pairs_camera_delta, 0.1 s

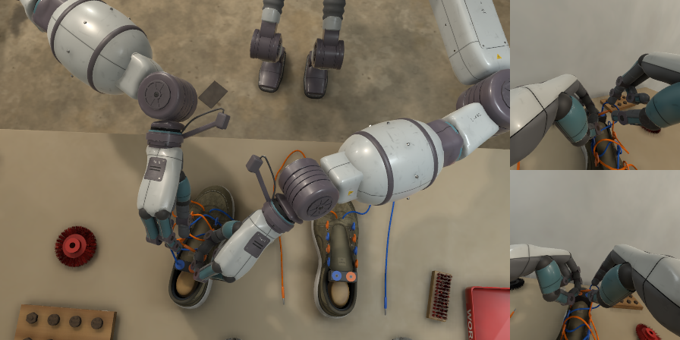R -140 122 839, 14 79 60, -36 60 -71, 3, tips 21 41 154, 24 75 155, 9 55 93. L -106 162 869, -68 21 70, 27 -82 51, 0, tips 24 -49 133, 28 -65 136, 9 -56 79. Base. Camera 1023, -1 -27 -96

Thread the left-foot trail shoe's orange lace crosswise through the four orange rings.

R: position x=+4 y=+5 z=+4 rotation rx=+0.0 ry=-0.4 rz=+0.6 grip=+1 thumb thumb_x=+1 thumb_y=-1 thumb_z=-1 middle middle_x=+0 middle_y=-1 middle_z=+0 | L: position x=+0 y=+0 z=+0 thumb thumb_x=+2 thumb_y=-9 thumb_z=-5 index index_x=+2 index_y=+9 index_z=-6 middle middle_x=+0 middle_y=+0 middle_z=+0 | base forward=+0 left=+0 turn_left=+0.0
